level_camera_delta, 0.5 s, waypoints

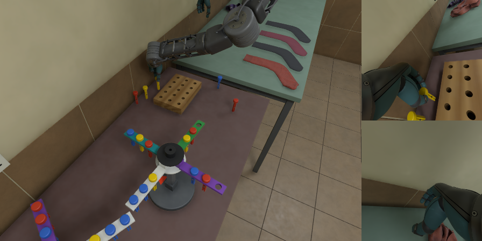R 143 549 1360, 0 100 0, -54 0 84, 60, tips 15 9 124, 21 84 125, 4 84 125, -12 85 122. L -105 688 923, 0 100 -1, 24 -1 -97, 18, tips 15 -30 124, 24 -63 125, 7 -64 125, -10 -42 56. Base. Camera 797, 1 74 67, 100 -2 0

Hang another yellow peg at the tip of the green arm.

R500500500t501500500i500500500m500500500r500500500 L536429409501503500485t501492498i499504499m500503499r500500499 B500500500
